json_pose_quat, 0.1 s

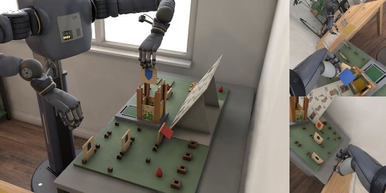R 480 -300 214, 0 0 -100, 86 50 0, 17, tips 15 31 125, 21 63 125, 4 62 126, -13 63 121, -28 65 109. L 486 96 308, 1 -4 -100, -11 99 -4, 1, tips 15 -38 124, 21 -55 126, 4 -53 126, -12 -51 122, -27 -51 109. Base. Camera 1214 -785 784, -56 68 -48, 76 65 2
{"right": {"position": [0.480, -0.300, 0.214], "rotation": [0.001, -0.498, -0.867, -0.002], "gripper": 0.017, "thumb": [0.015, 0.031, 0.125], "index": [0.021, 0.063, 0.125], "middle": [0.004, 0.062, 0.126], "ring": [-0.013, 0.063, 0.121], "little": [-0.028, 0.065, 0.109]}, "left": {"position": [0.486, 0.096, 0.308], "rotation": [0.003, -0.054, 0.998, -0.020], "gripper": 0.001, "thumb": [0.015, -0.038, 0.124], "index": [0.021, -0.055, 0.126], "middle": [0.004, -0.053, 0.126], "ring": [-0.012, -0.051, 0.122], "little": [-0.027, -0.051, 0.109]}, "base": [0.000, 0.000, 0.000]}

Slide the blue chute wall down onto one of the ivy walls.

{"right": {"position": [0.481, -0.300, 0.214], "middle": [0.004, 0.062, 0.125], "ring": [-0.013, 0.062, 0.121]}, "left": {"position": [0.486, 0.099, 0.295], "rotation": [0.003, -0.076, 0.997, -0.019], "gripper": 0.000, "thumb": [0.016, -0.051, 0.119], "index": [0.020, -0.047, 0.123], "middle": [0.004, -0.050, 0.124], "ring": [-0.012, -0.050, 0.121], "little": [-0.027, -0.052, 0.109]}}
